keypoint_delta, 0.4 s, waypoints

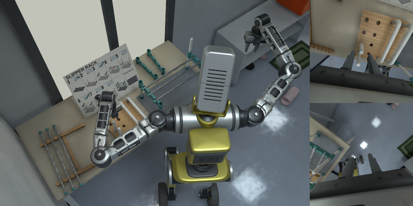R 538 1244 1136, 0 100 0, 100 0 0, 40. L -227 1397 776, 0 100 0, 80 0 61, 38. Base. Camera 1573, 0 85 53, 100 0 0

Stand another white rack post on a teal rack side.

R500500500 L501553501499501499500500498 B500500500
